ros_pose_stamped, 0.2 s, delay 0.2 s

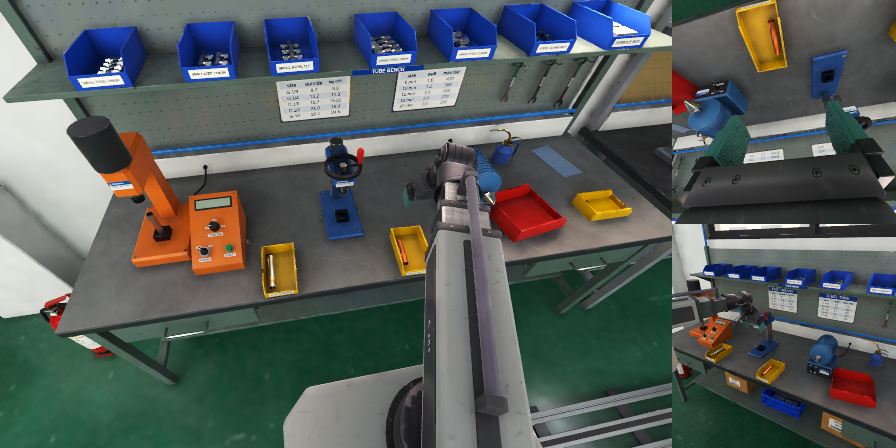R 559 -182 370, 35 0 -94, 4 100 1, 94. Base. Camera 31 156 948, 64 -11 -76, -18 -98 0
pose: {position: {x: 0.5587, y: -0.1819, z: 0.3703}, orientation: {x: 0.020, y: 0.983, z: 0.002, w: 0.180}}
gripper: {position: 0.0940}
base: {forward: 0.0000, left: 0.0000, turn_left: 0.000}

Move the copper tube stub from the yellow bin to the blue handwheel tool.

pose: {position: {x: 0.5574, y: -0.2042, z: 0.3718}, orientation: {x: 0.023, y: 0.982, z: -0.005, w: 0.188}}
base: {forward: 0.0000, left: -0.0002, turn_left: 0.000}
